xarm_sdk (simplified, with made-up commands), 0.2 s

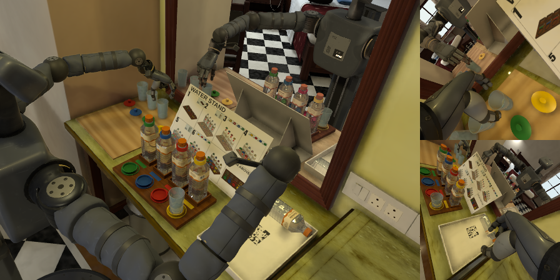R 442 -501 312, 0 0 -100, 82 57 0, 24, tips 15 20 124, 15 74 126, 6 44 74, -10 40 66, -22 39 60. L 735 257 116, 0 1 -100, -94 35 1, 63, tips 15 -8 125, 23 -86 126, 6 -86 126, -10 -40 66, -22 -39 60. Base. Camera -126 -820 966, 59 53 -62, 71 -70 7
right.set_servo_cartesian([441.7, -501.1, 311.7, -179.8, -0.2, 124.8])
right.set_gripper_position(208)
right.move_thumb(14.7, 20.1, 124.2)
right.move_index(15.1, 73.6, 125.6)
right.move_middle(6.2, 43.8, 74.1)
right.move_ring(-10.2, 40.0, 65.8)
right.move_little(-21.7, 38.7, 59.8)
left.set_servo_cartesian([735.5, 257.2, 115.8, 179.6, 0.3, -110.3])
left.set_gripper_position(559)
left.move_thumb(14.8, -7.9, 124.5)
left.move_index(23.2, -86.2, 125.8)
left.move_middle(6.2, -85.9, 125.6)
left.move_ring(-9.9, -40.0, 66.3)
left.move_little(-21.6, -39.0, 59.6)
base.move(0.0, 0.0, 0.0)

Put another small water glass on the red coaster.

right.set_servo_cartesian([441.8, -501.2, 311.7, -179.8, -0.2, 124.8])
right.move_thumb(14.7, 20.2, 124.2)
right.move_index(14.9, 73.4, 124.8)
right.move_middle(6.2, 43.8, 73.6)
right.move_ring(-10.3, 40.0, 65.8)
right.move_little(-21.4, 38.6, 59.9)
left.set_servo_cartesian([735.6, 257.0, 111.7, 179.6, 0.3, -110.3])
left.set_gripper_position(562)
left.move_thumb(14.8, -7.6, 124.5)
left.move_index(23.2, -86.4, 125.8)
left.move_middle(6.2, -86.1, 125.6)
left.move_ring(-10.0, -39.9, 66.3)
left.move_little(-21.3, -38.9, 59.7)
